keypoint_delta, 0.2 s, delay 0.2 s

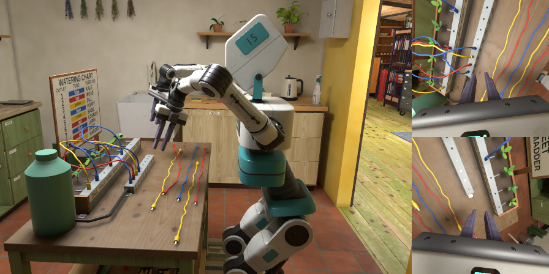R -253 365 1606, -28 95 14, -80 -31 51, 24. L -187 398 1265, -36 93 -5, 85 35 40, 24. Base. Camera 570, 0 27 96, 100 -1 0

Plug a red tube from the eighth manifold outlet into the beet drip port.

R517546548529495550519498532 L511530503515497444509496462 B500500500
